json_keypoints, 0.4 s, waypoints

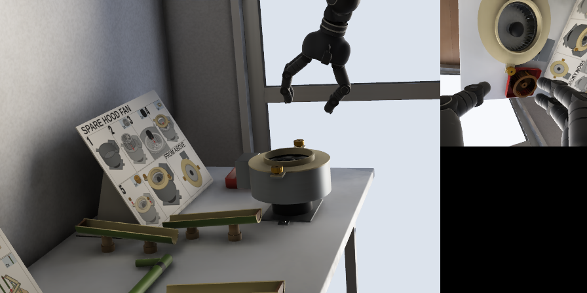R 707 -379 1052, 40 -10 -91, 88 32 35, 77, tips 0 -51 177, 15 49 178, -15 49 178. Base. Camera 38 1237 1412, 48 -84 -26, -87 -48 -9
{"arm": {"points": [658.9, -367.4, 1161.5, 664.3, -394.7, 1035.0, 749.9, -363.4, 1069.5], "thumb": [0.0, -50.9, 177.0], "index": [15.2, 48.9, 178.2], "middle": [-15.2, 49.1, 178.2]}, "base": [0.0, 0.0, 0.000]}

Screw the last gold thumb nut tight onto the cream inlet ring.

{"arm": {"points": [612.4, -356.8, 1192.5, 647.3, -403.9, 1075.5, 719.9, -342.4, 1119.1], "thumb": [0.0, -54.4, 176.8], "index": [15.2, 53.1, 177.8], "middle": [-15.2, 53.4, 177.8]}}
